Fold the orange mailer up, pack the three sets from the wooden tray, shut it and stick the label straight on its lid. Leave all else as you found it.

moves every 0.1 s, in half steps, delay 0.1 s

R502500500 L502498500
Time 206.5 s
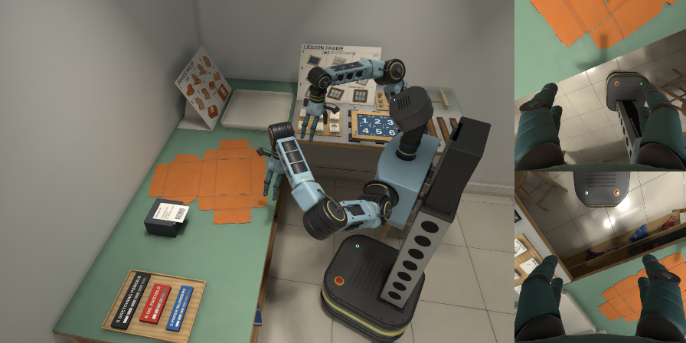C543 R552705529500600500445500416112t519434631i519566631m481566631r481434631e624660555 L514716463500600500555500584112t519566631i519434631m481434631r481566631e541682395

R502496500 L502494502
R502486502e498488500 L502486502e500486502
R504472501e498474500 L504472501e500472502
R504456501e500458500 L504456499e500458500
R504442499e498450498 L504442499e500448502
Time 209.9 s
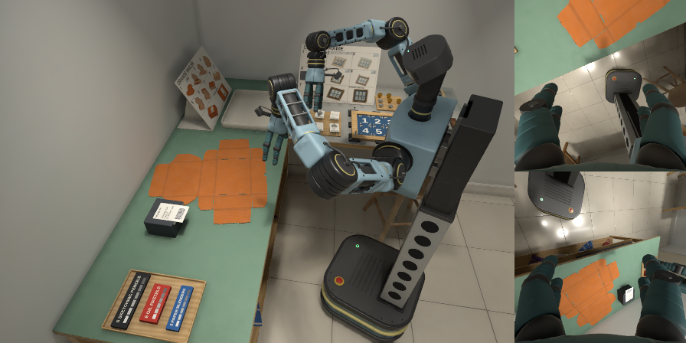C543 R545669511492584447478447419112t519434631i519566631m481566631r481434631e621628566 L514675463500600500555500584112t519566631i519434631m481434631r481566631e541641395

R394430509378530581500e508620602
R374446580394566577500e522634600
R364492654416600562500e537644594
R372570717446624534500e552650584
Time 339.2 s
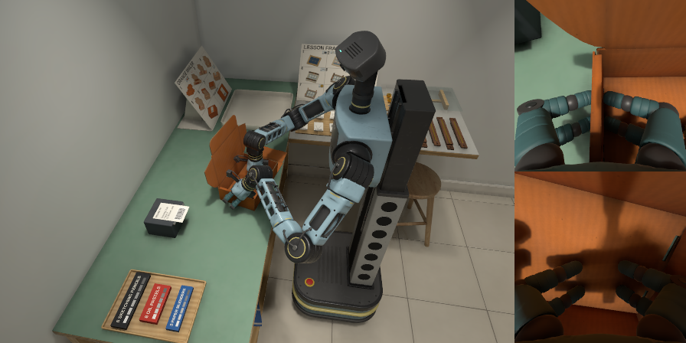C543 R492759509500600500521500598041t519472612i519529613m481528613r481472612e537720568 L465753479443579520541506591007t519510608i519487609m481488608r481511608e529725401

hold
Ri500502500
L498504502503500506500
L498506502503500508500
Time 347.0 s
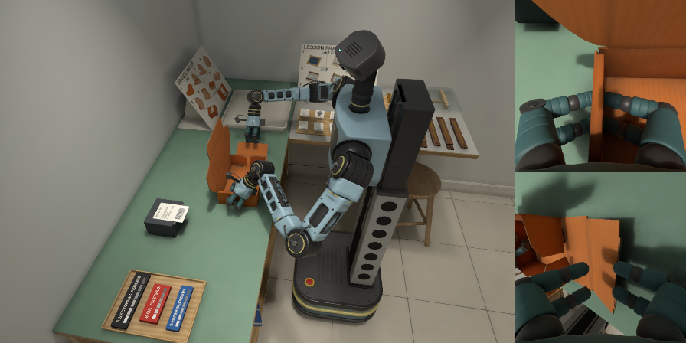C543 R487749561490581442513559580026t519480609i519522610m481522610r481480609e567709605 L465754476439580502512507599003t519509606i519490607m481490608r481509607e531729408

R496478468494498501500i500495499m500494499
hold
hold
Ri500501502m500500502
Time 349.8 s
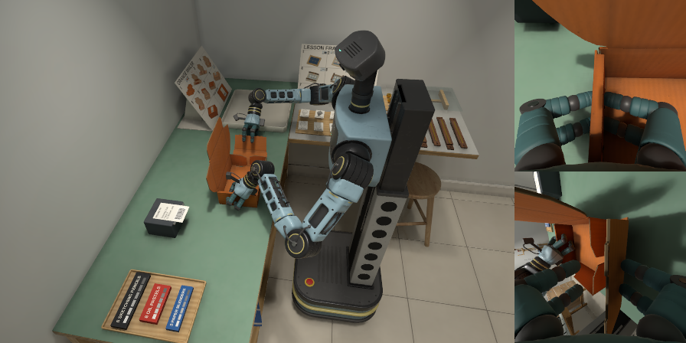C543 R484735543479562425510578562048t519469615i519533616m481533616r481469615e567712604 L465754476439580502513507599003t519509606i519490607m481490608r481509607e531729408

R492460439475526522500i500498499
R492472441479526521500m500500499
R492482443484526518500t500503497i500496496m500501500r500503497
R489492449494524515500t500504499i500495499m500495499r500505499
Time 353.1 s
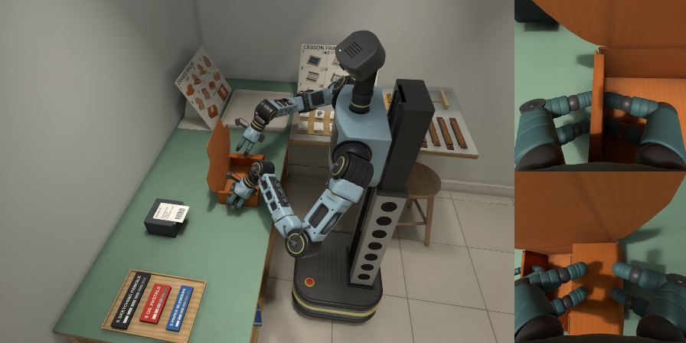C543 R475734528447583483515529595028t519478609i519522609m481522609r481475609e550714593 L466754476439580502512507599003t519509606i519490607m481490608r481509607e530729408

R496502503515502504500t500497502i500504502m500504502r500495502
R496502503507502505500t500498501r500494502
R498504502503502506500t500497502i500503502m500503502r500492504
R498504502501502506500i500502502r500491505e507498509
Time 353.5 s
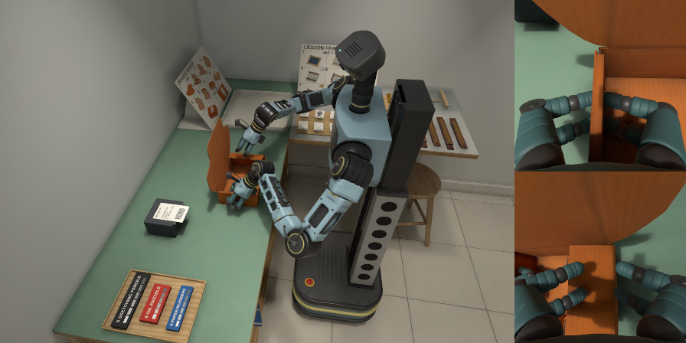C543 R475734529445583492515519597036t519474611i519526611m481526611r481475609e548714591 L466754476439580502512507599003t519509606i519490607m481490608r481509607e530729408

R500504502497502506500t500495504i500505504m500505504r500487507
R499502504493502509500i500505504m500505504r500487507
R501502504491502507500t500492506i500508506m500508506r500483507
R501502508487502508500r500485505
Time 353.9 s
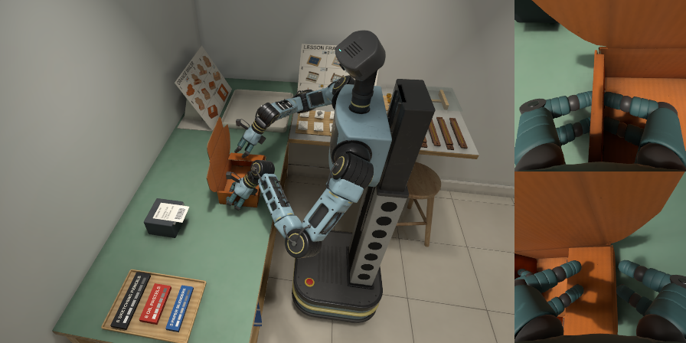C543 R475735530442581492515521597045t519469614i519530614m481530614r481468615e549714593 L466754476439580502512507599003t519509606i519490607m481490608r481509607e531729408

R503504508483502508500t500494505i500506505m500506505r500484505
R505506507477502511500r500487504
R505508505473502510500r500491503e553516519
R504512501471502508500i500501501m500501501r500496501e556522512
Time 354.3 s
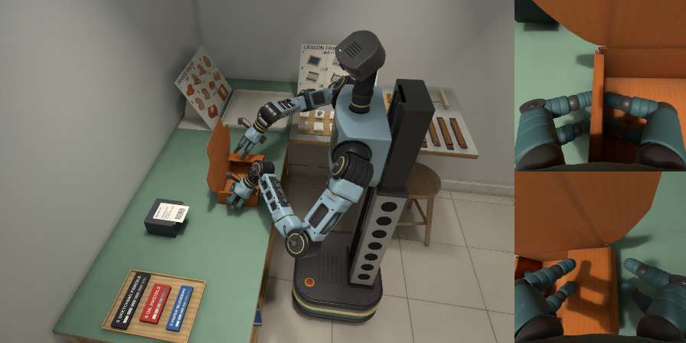C543 R475735531439578485515530594060t519462620i519538620m481537620r481455622e554714596 L466754476439580502512507599003t519509606i519490607m481490608r481509607e531729408

R502514500473500506500t500502499i500499500m500499500r500507499e549522507
R497512496476500505500t500505499i500493499m500493499r500515500e538522501
R495510495482500504500t500510498i500485497m500485497r500524498e526520496
Rt500512497i500480494m500480494r500527495e515514494 Le503498492
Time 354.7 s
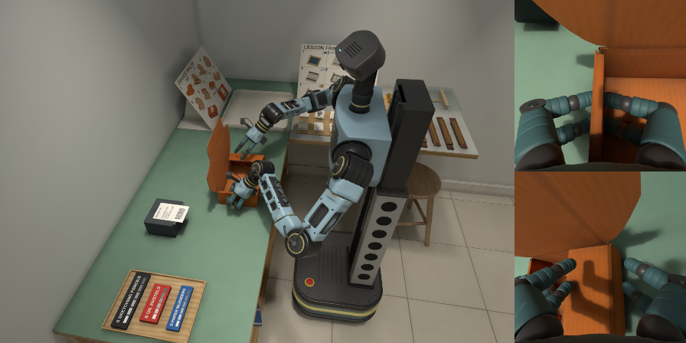C543 R475737531436572474514544588057t519464620i519537620m481537620r481456623e562717597 L466754476439580502512507599003t519509606i519490607m481490608r481509607e531729408

Rt500509496i500486494m500486494r500520494
Rt500504497i500494496m500493496r500510495
Rt500491500i500515502m500512500r500488497
Ri500516503m500514501r500484498
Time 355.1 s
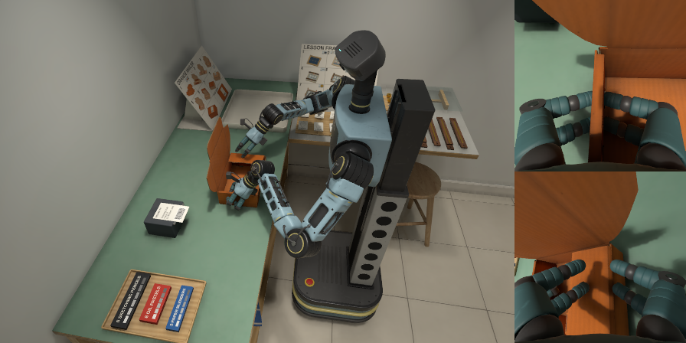C543 R475737531435570471514549586028t519475616i519519615m481524617r481477619e564719597 L466754476439580502512507599003t519509606i519490607m481490608r481509607e530729408

Rm500515500r500483498
Rt500497501m500505501r500489499
Rm500501500r500492499
R500502498m500500499
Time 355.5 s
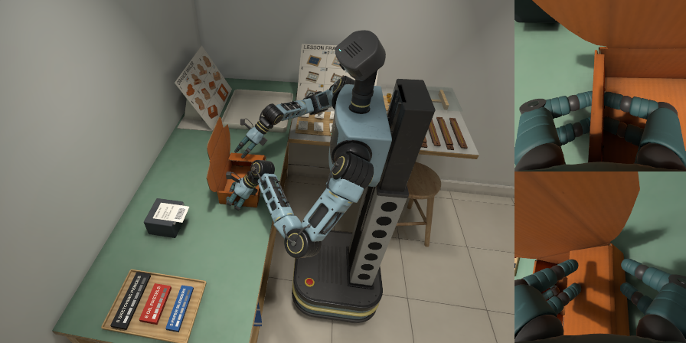C543 R475737531435570471514549586054t519465618i519535618m481536618r481466617e564719597 L466754476439580502512507599003t519509606i519490607m481490608r481509607e530728408

R499504496500502502500m500499500r500491499
R499508496503502504500t500501499i500500499m500499499r500492498e507516489
R499510494509502505500r500492499
R499512492515502504500t500501500i500498500m500498500r500498500
R499512492519502503500t500501500i500499500m500499500r500497500
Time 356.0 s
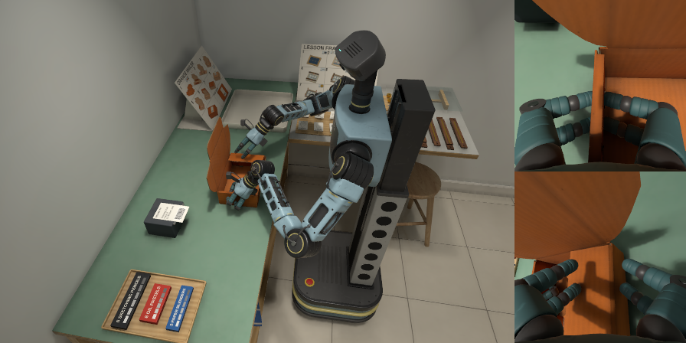C543 R475738530433569472514548587053t519466617i519534617m481534617r481466617e565721596 L466754476439580502512507599003t519509606i519490607m481490608r481509607e530729408

R499512492522504501500e486520472
R499514494524502501500e485522468
R499514494524502499500i500499500m500499500r500500499e485522466
R499518494524500497500t500500499i500500499m500500499r500499499
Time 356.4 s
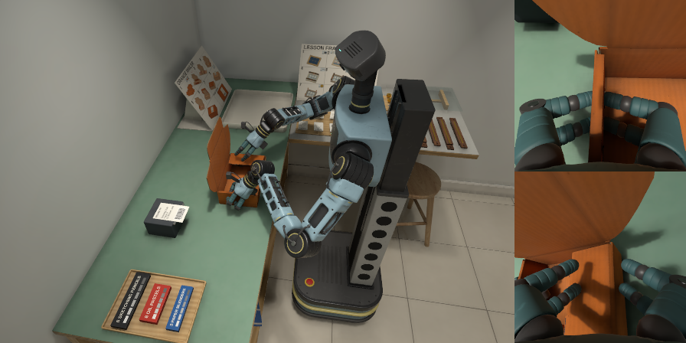C543 R475740529432571481514538591051t519466617i519534617m481534617r481466617e563723592 L466754476439580502512507599003t519509606i519490607m481490608r481509607e530729408

R499520496524500497500r500501500
R499524496522500497500t500503499i500495499m500495499r500505499
R498524498522500497500t500504499i500494499m500494499r500506499
R496524501520500497500t500504499i500494498m500494498r500506498
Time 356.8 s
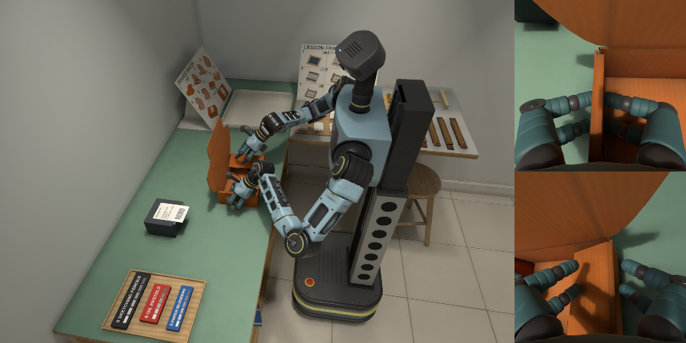C543 R474743529434574490515527595049t519467616i519532616m481532616r481467616e560725588 L466754476439580502512507599003t519509606i519490607m481490608r481509607e530728408

R496522503520500497500t500503499i500496498m500496498r500505498
R497522505522500497500t500502499i500497498m500497498r500505498
R497520505524500497500t500502498m500497498r500504498
R497518505524500497500i500498498r500504498
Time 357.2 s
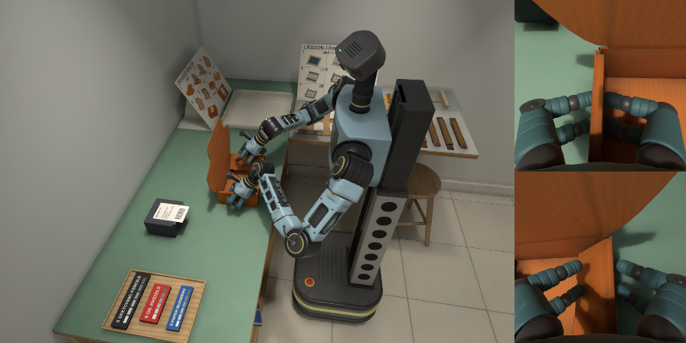C543 R474747530435576498515516598039t519472615i519527614m481527614r481472614e558726586 L466754476439580502512507599003t519509606i519490607m481490608r481509607e530728408

R497514505524500497500t500502498m500498498
R499510504524500497500i500498498m500498498r500503498
R501508506524500497500t500502498i500498498m500498498
R501508506522500497500m500498498
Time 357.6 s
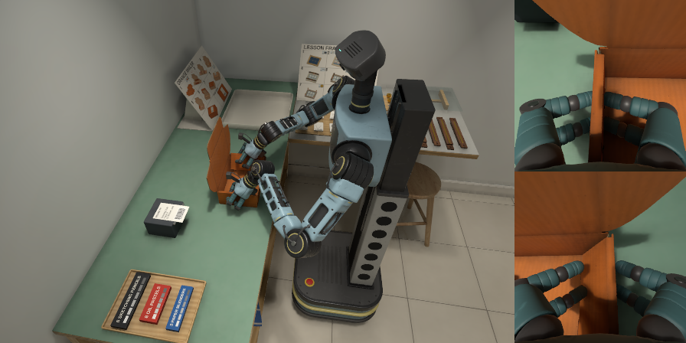C543 R474749531437577508515503599035t519474613i519524612m481525612r481475612e555726583 L466754476439580502512507599003t519509606i519490607m481490608r481509607e530728408

R501508506518500498500t500502498i500498498m500498498r500502498
R499508506516500498500
R499508506514500498500t500503497i500497497m500497497r500504497
R501506504t500503497i500497497m500497497r500504497
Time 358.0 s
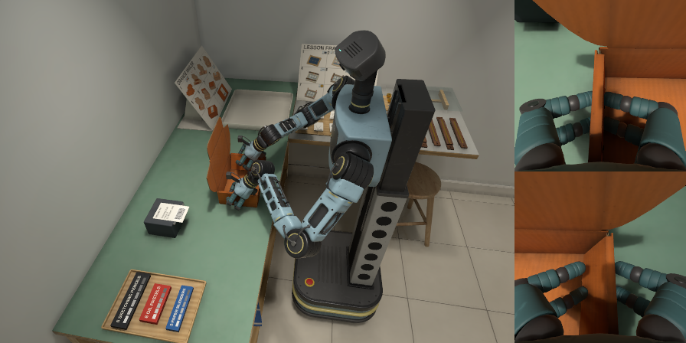C543 R474750532438577516516492598030t519476611i519522610m481523610r481476610e553726582 L466754476439580502512507599003t519509606i519490607m481490608r481509607e530728408

Rt500504497i500495497m500495497r500506497e497496505
R501502504492500501500t500503499r500506498
R501500504482500502500t500503499i500496498m500496499r500506498
R503498504474500504500t500503499i500495498m500496499r500506497
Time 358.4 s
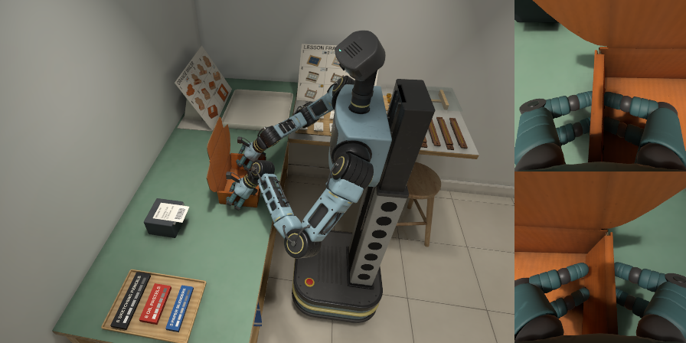C543 R473751532438576519516489598023t519480607i519519608m481518607r481479608e552725582 L466754476439580502512507599003t519509606i519490607m481490608r481509607e530729408

R503496506471500506500t500503499i500495498m500496499r500507497
R501496506471500506500t500503499i500495498m500496498r500509496
R501496508469500506500t500503499i500495498m500496498r500509496
R501496508470500504500t500503499i500496498m500496498r500510495
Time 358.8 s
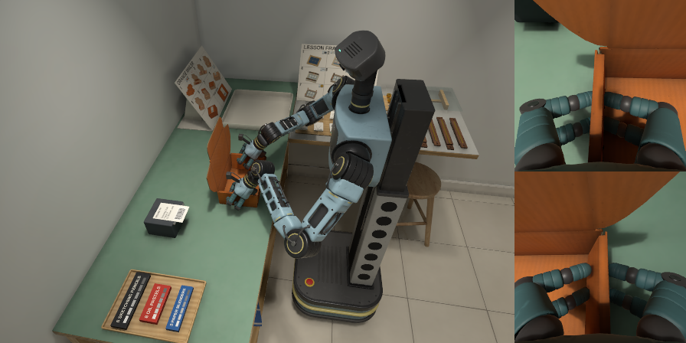C543 R474751533436577508516503599015t519483607i519515606m481515606r481480609e557726585 L466754476439580502512507599003t519509606i519490607m481490608r481509607e530729408

R501496508472500504500i500496498m500495498e530492528
R501496506480500503500t500502499r500511494e521492523
Rt500503498m500495497r500511493
Rr500512493
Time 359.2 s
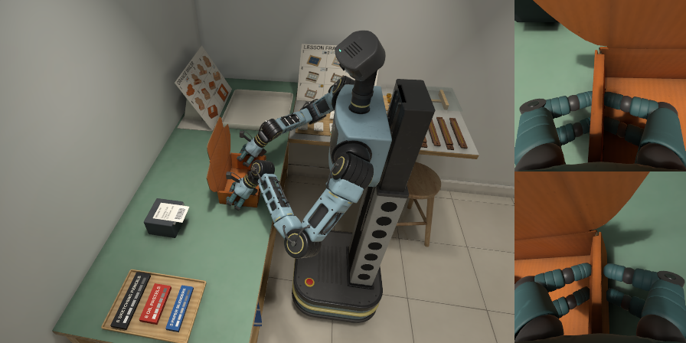C543 R474750533435576497516518597011t519484607i519511605m481514606r481481609e561725588 L466754476439580502512507599003t519509606i519490607m481490608r481509607e530728408

Rt500504497i500498499m500494496r500512492
Rt500505497m500493496
Ri500497498r500513491
R501498504500500500500t500504498i500498499m500495497r500510494
R500500502510500499500t500501499i500499500m500498499r500503498
R500502498522500497500t500498500i500502500m500501500r500498500
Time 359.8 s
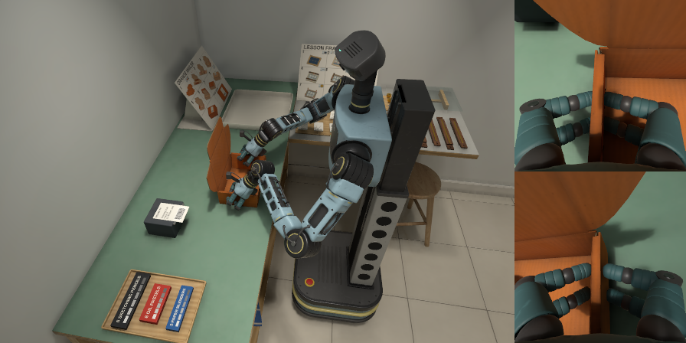C543 R474750533434575495516520597009t519485607i519510604m481514606r481482609e562725589 L466754476439580502513506599003t519509606i519490607m481490608r481509607e530728408

R499502496528502496500t500497500i500503500m500503500r500497500
R499502496530500496500
R499504496530500496500t500499500
R499504496528500496500
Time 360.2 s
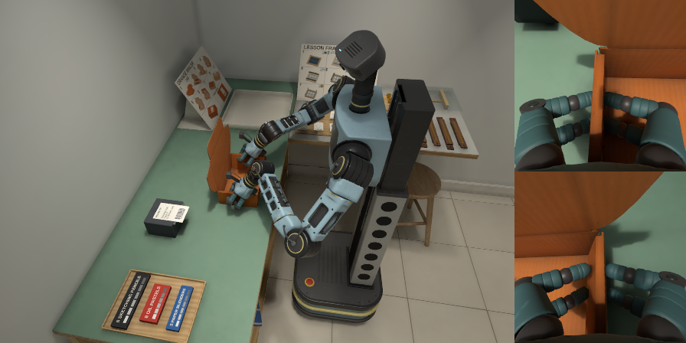C543 R474751533436577505516507598015t519482607i519513605m481516606r481478609e558726586 L466754476439580502512507599003t519509606i519490607m481490608r481509607e530728408

Rr500501500
hold
Ri500498499
Rt500503502i500503503m500498503
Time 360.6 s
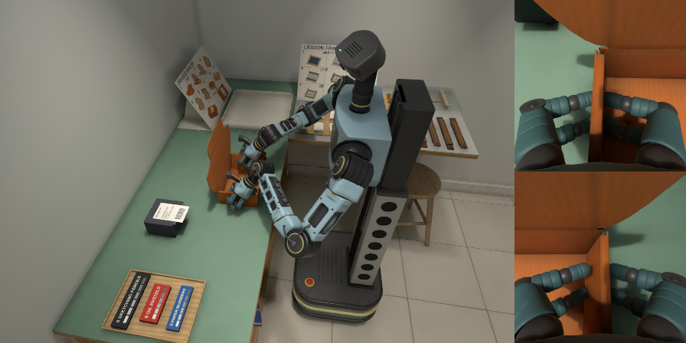C543 R474751533437577514517495599017t519482607i519515606m481517606r481478609e554726583 L466754476439580502512507599003t519509606i519490607m481490608r481509607e530728408

hold
Rt500503502m500497503r500501500
Rt500504501m500501501
R500500500t500505500i500501501
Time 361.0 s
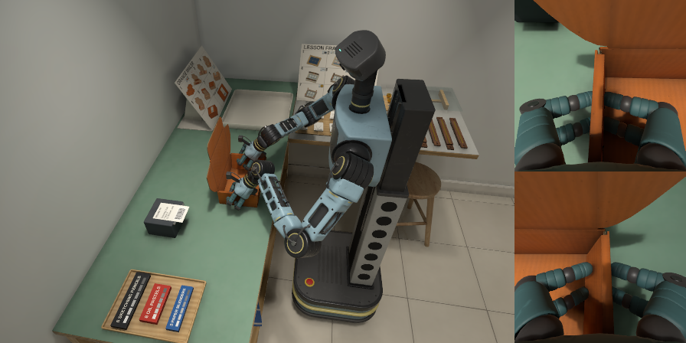C543 R474751533437577514517495598017t519485609i519518608m481515609r481478609e554726583 L466754476439580502512507599003t519509606i519490607m481490608r481509607e530728408

Rt500505500
Rt500500499i500499500m500498499r500502499
Rt500505496i500491495m500489494r500510495
Rt500509491i500484488m500483487r500517488
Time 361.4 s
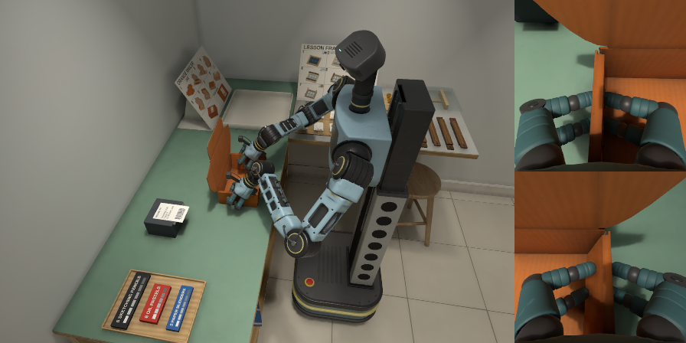C543 R474751532437577514516495599014t519488610i519518609m481517609r481478609e554726583 L466754476439580502512507599003t519509606i519490607m481490608r481509607e530728408

Rt500512490i500482486m500481484r500520485
Rm500482485
R502500500496500501500i500485489m500484487r500515489
R502498498490500501500t500508495m500486489r500509494
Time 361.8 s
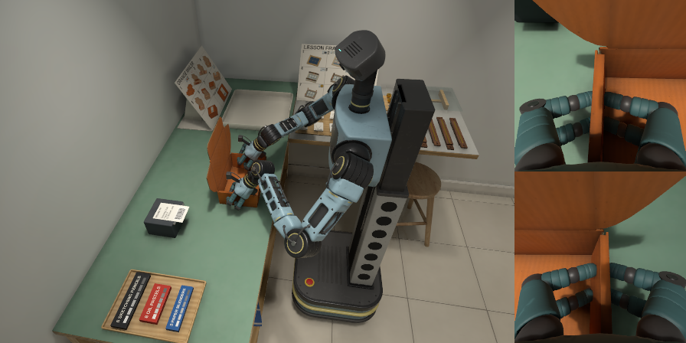C543 R474751533437576514516495599005t519491606i519512606m481511606r481488605e554726583 L466754476439580502513507599003t519509606i519490607m481490608r481509607e530728408

R502496498484500502500i500489492r500504499
R502496500482500502500
R502496502482502502500
R501496504482502504500e517496518
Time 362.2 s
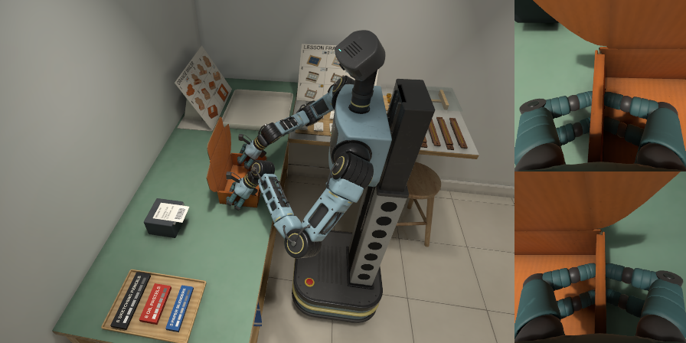C543 R474751533437577509516501599003t519491606i519510605m481510606r481490604e557726585 L466754476439580502513507599003t519509606i519490607m481490608r481509607e530728407

R501496504482502504500t500509493
R501496506482502502500
hold
Rt500510492i500492493
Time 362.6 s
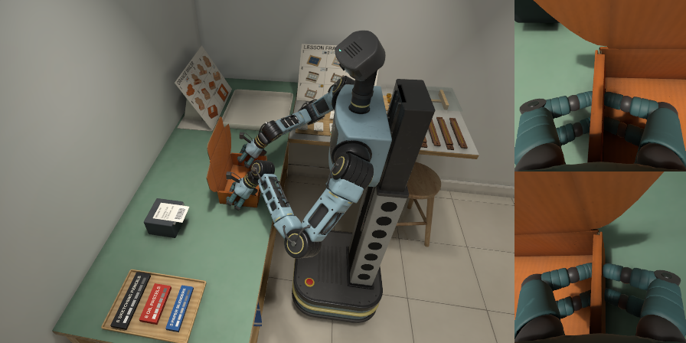C543 R474751533435576502515510598003t519489607i519509605m481510606r481490605e559725587 L466754476439580503513507599003t519509606i519490607m481490608r481509607e530728408

R499498504494504501500
hold
hold
R501498504498504500500
R501496504504504499500t500509493i500497497m500490492r500501500
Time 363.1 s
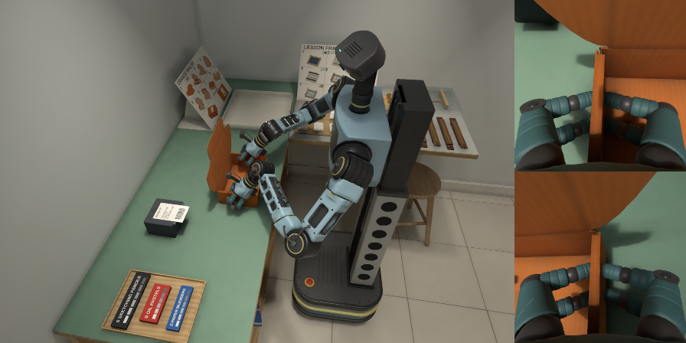C543 R474751533435576500515513598003t519489607i519508605m481510606r481490605e560725588 L466754476439580503513506599003t519509606i519490607m481490608r481509607e530728408

R501496504512504498500t500507495i500501500m500494495r500496502
R502496502518504500500t500506496i500503501m500496497r500494503
R502496502520504499500t500505497i500503501m500497498r500494503
R502494502522506499500t500504497i500504501m500499499r500499499
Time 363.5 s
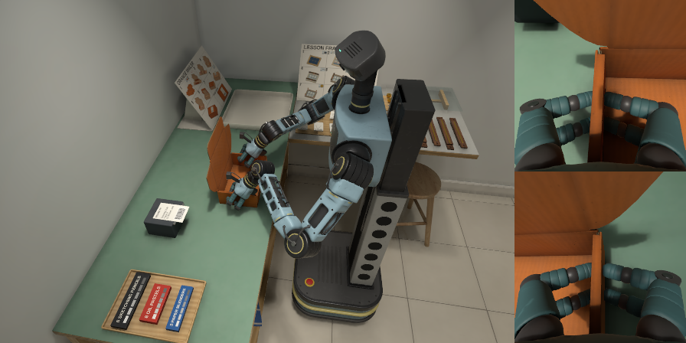C543 R474751533436576505516507599005t519489607i519510606m481510606r481487606e558725587 L466754476439580503513506599003t519509606i519490607m481490608r481509607e530728408

R504494501522504497500t500503498i500503502m500500499r500500499
R504498501516504498500i500501500m500501500r500500499
R502502500t500502499r500498500
R502504500504502499500t500503499i500499500m500499501r500500501
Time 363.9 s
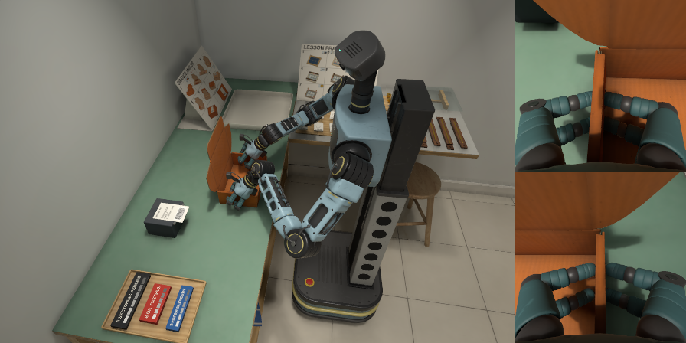C543 R475750534437576515517495598008t519489607i519513607m481511607r481485607e555726584 L466754476439580503513507599003t519509606i519490607m481490608r481509607e530729408

R500506500t500502500m500498500
R500508500
R500508500
Rr500499500
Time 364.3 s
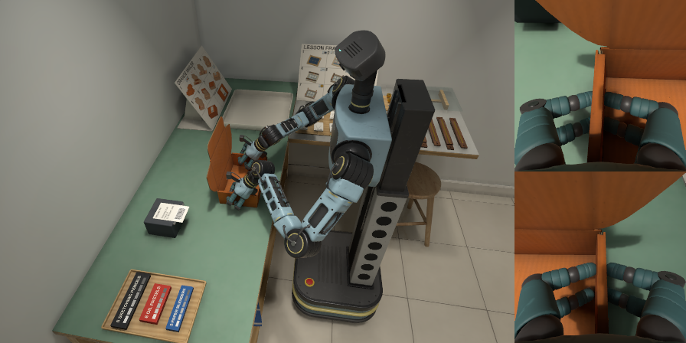C543 R475751534437576517518493598007t519490608i519513607m481511607r481485607e555726583 L466754476439579502513507599003t519509606i519490607m481490608r481509607e530729408

Rm500499500
hold
hold
hold
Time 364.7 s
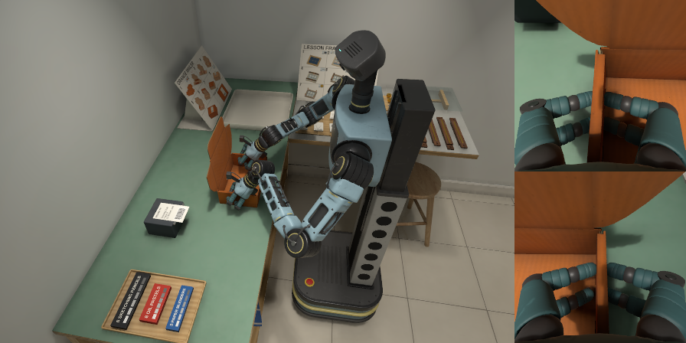C543 R475752534437576517518493598007t519490608i519513607m481511607r481484607e555726583 L466754476439579502513507599003t519509606i519490607m481490608r481509607e530729408

R500504500
R500510500
R500516500
R500520500
